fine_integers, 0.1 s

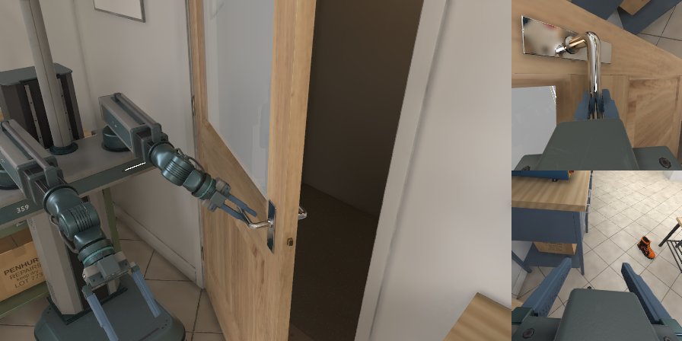R 733 -200 1007, 82 -3 -58, -4 -100 -1, 80. L 625 219 994, 52 57 -63, -17 -66 -73, 16. Camera 1281 -434 1665, -61 62 -49, 71 70 2
73288,-19969,100732,27767,-625,14404,8000,62469,21917,99405,-22696,4768,-5584,1595

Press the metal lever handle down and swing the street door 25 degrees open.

73283,-19932,100750,27766,-615,14399,8000,61973,21602,99606,-22542,5020,-5754,0
